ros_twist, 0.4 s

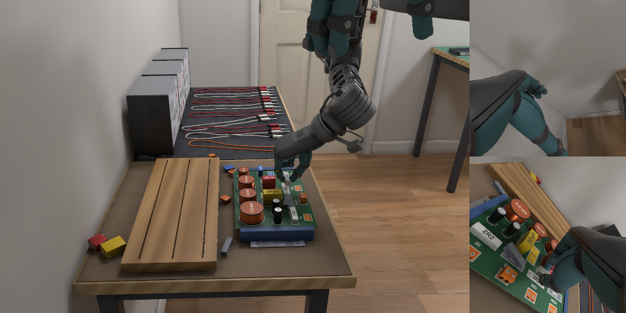R 260 -149 64, -7 -27 -96, 90 -43 6, 0, tips 15 36 124, 16 58 125, 6 44 64, -10 42 56. L 449 242 459, 0 0 -100, -100 0 0, 96, tips 15 12 123, 21 -106 124, 4 -106 125, -13 -107 122. Base. Camera 702 497 514, -38 -81 -45, -90 43 -1

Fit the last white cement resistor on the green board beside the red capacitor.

right_twist: {linear: {x: 0.001, y: 0.000, z: -0.026}, angular: {x: 0.01, y: 0.02, z: 0.02}}
right_gripper: {position: 0.000}
right_thumb: {thumb_x: 0.000, thumb_y: 0.000, thumb_z: 0.000}
right_index: {index_x: 0.000, index_y: 0.000, index_z: 0.000}
right_middle: {middle_x: 0.000, middle_y: 0.000, middle_z: 0.000}
right_ring: {ring_x: 0.000, ring_y: 0.000, ring_z: 0.000}
left_twist: {linear: {x: 0.000, y: 0.000, z: 0.000}, angular: {x: 0.00, y: 0.00, z: 0.00}}
left_gripper: {position: 0.096}
left_thumb: {thumb_x: 0.000, thumb_y: 0.000, thumb_z: 0.000}
left_index: {index_x: 0.000, index_y: 0.000, index_z: 0.000}
left_middle: {middle_x: 0.000, middle_y: 0.000, middle_z: 0.000}
left_ring: {ring_x: 0.000, ring_y: 0.000, ring_z: 0.000}
cmd_vel: {linear: {x: 0.000, y: 0.000}, angular: {z: 0.000}}
